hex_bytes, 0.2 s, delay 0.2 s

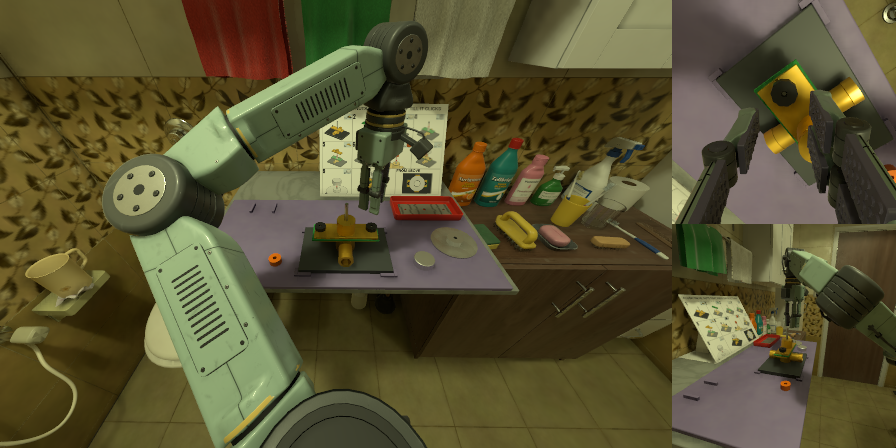R 83 267 397, 1 100 0, -61 0 -80, 35. Base. Camera 439, 0 65 76, 100 0 0

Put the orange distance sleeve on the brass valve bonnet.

6B29457EE7FD7F4725B5B800800800
